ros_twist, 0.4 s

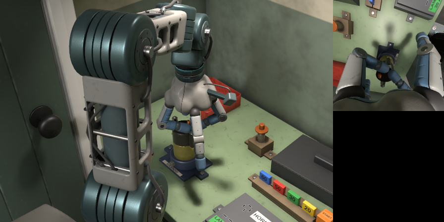R 480 97 107, 0 0 -100, -87 49 0, 4, tips 0 -11 127, 98 0 155, 0 12 127, -98 0 156. Camera -18 -542 767, 45 67 -59, 80 -60 -7

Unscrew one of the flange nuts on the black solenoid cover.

twist: {linear: {x: 0.000, y: 0.000, z: 0.000}, angular: {x: 0.00, y: 0.00, z: -0.13}}
gripper: {position: 0.012}
thumb: {thumb_x: 0.000, thumb_y: -0.023, thumb_z: 0.007}
index: {index_x: 0.001, index_y: 0.000, index_z: 0.001}
middle: {middle_x: 0.000, middle_y: 0.027, middle_z: 0.012}
ring: {ring_x: 0.000, ring_y: 0.000, ring_z: 0.000}
